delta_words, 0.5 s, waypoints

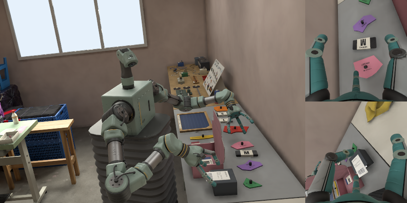R 196 723 1164, 81 58 6, -58 82 -5, 117, tips 0 -15 146, 80 46 142, -80 47 142. L 451 797 1669, 20 65 -73, -97 3 -23, 142, tips 0 82 147, 71 -41 147, -71 -41 147. Base. Camera 934, -3 32 95, 99 11 0

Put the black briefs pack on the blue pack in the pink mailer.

R right 0 tipaway 0 close 1t500500500i500500500m501499500 L right 5 up 1 near 28 tipnear 8 ccw 24 tipleft 45 B500500500
